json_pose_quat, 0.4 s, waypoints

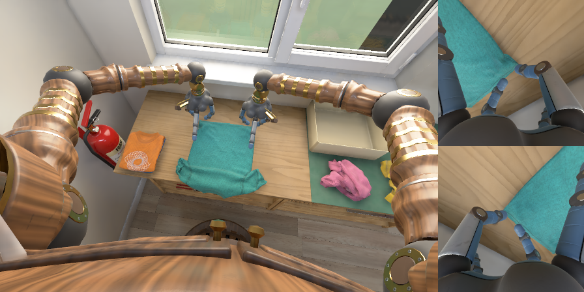R 696 -72 915, 0 0 -100, 1 100 0, 30, tips 0 -25 179, 146 0 158, 0 25 179, -146 0 158. L 697 199 915, 0 0 -100, 1 100 0, 30, tips 0 25 179, 146 0 158, 0 -24 179, -146 0 157. Base. Camera 104 11 1744, 46 7 -88, 15 -99 0
{"right": {"position": [0.696, -0.072, 0.915], "rotation": [0.002, -0.006, -1.000, 0.002], "gripper": 0.030, "thumb": [0.000, -0.025, 0.179], "index": [0.146, 0.000, 0.158], "middle": [0.000, 0.025, 0.179], "ring": [-0.146, 0.000, 0.158]}, "left": {"position": [0.697, 0.199, 0.915], "rotation": [0.002, -0.003, -1.000, -0.002], "gripper": 0.030, "thumb": [0.000, 0.025, 0.179], "index": [0.146, 0.000, 0.158], "middle": [0.000, -0.024, 0.179], "ring": [-0.146, 0.000, 0.157]}, "base": [0.000, 0.000, 0.000]}

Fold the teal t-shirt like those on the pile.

{"right": {"position": [0.697, -0.071, 0.870], "rotation": [0.001, -0.002, -1.000, 0.001]}, "left": {"position": [0.696, 0.197, 0.870], "rotation": [0.001, -0.004, -1.000, -0.002], "thumb": [0.000, 0.026, 0.179]}}
